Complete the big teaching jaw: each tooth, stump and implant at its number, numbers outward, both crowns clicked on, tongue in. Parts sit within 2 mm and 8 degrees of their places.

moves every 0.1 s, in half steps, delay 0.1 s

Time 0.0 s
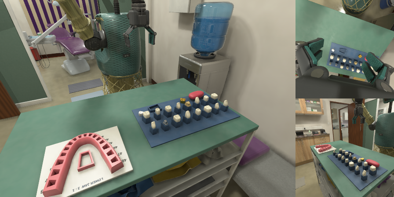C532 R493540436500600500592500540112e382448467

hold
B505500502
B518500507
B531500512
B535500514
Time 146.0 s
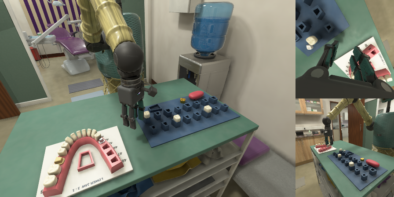C532 R493588356500600500456500410044e441464440

R598500545500474500500e541508512
R598498545501472498500
R597500544501472498500
R597500544501474498500
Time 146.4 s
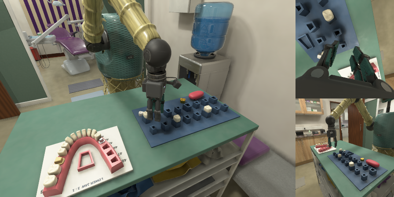C532 R514588365500600500475500403044e451466443

R597500546500474500500e544516511
R597500546500472500500e540518509
R598500545501472498500e545520509
R597500544501474498500e546522511
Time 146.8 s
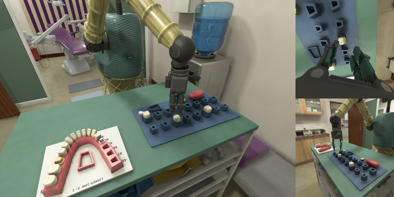C532 R532588373499600500493500400044e458469445

R598500545500474500500e546524511
R598500545498474499500
R598500545500472497500
R595502545501472498500
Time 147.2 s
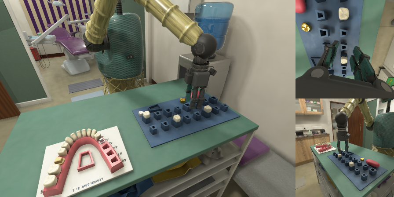C532 R556588384500600500515500401044e472475448

R595504542500474500500e549538510
R590516542500474500500
R580530536501476498500
R550538523500484497500
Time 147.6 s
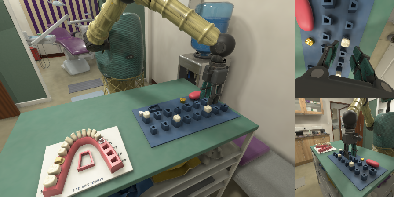C532 R576591392499600501534501406044e483485450

R522536511498490499500
R503520502
hold
hold
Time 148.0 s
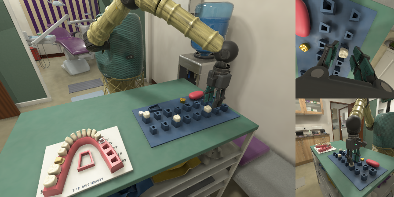C532 R578596394500600500538500408044e486488450

hold
R498510499
R498522499
R498530499e499516487
R498532499e493520478
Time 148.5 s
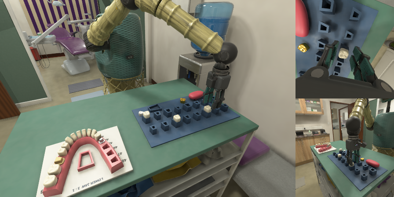C532 R578599393500600500538500408044e486490449

R498524499501502498500e491516479
R500514500e493512483
R500506500500500500500e494506491
hold
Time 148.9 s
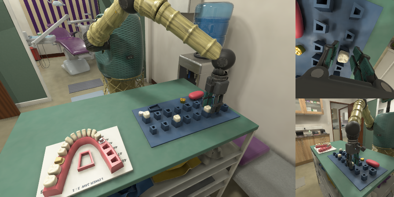C532 R578604393500600501537500407044e484493445

hold
R500498500500500500478
hold
hold
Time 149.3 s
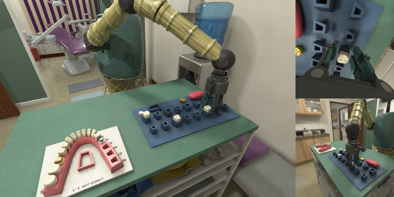C532 R578604393500600500538500407034e484493445

hold
R500498500
R500484500500500500492
R500466500
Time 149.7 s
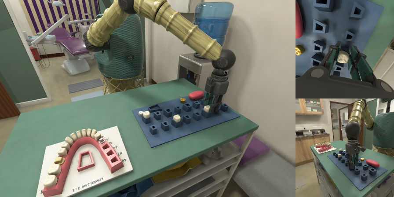C532 R578603393500600500538501407029e484492445

R499450502
R497442500
R487438494500506500500
R473438486500514500500e472464502
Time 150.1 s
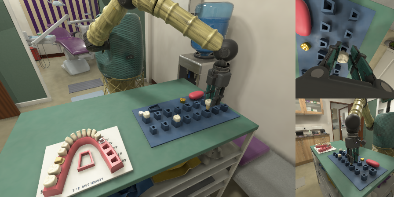C532 R578593393500600500537500407029e483488447

R448446473500522500500
R423458460502526501500
R411472452502528501500
R409484453500528500500e444464485
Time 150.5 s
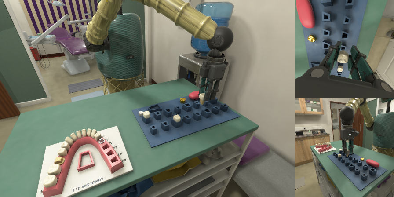C532 R562582385500600500518500402029e472477447

R409494453499528502500e445470484
R407498452499528502500
R407500452502528501500
R407500452500528500500
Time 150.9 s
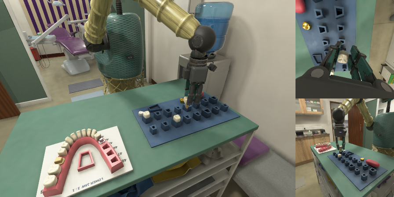C532 R545581376500600500500500400029e463472445

R407498452499528502500e452482488
R407498454499528502500
R409498453500528500500
R407498452500528500500
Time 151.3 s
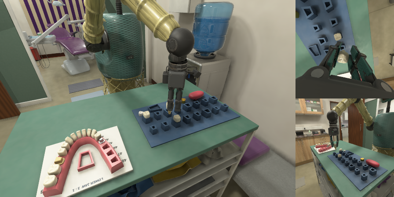C532 R525582366501600500479500402029e452468442

R407498452500528503500e456492486
R409500453500528503500e457494484
R407500452500528500500e459494486
R407500452500528500500e459496488
